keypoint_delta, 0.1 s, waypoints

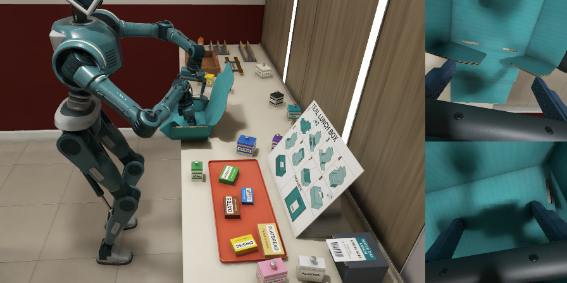R -66 841 1365, 26 97 2, 7 0 -100, 100. L -97 754 1535, -18 98 -1, -98 -18 -7, 110. Base. Camera 1678, 1 56 83, 100 -2 0

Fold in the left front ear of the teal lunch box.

R501509499498502503498500494 L481515499488490498484506498 B500500500
